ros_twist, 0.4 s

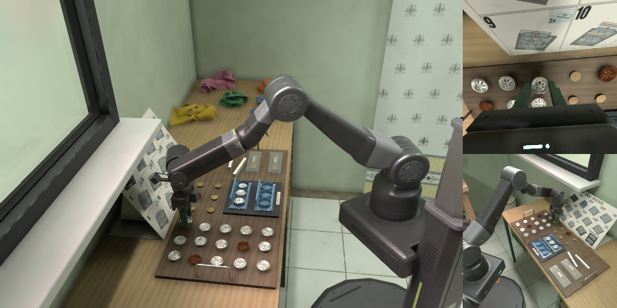R 342 606 51, 0 0 -100, 82 -57 0, 37. Base. Camera -664 884 938, 77 -35 -53, -44 -90 -5

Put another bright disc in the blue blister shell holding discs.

twist: {linear: {x: 0.050, y: -0.215, z: 0.065}, angular: {x: 0.00, y: 0.00, z: 0.00}}
gripper: {position: 0.035}
cmd_vel: {linear: {x: 0.000, y: 0.000}, angular: {z: 0.000}}
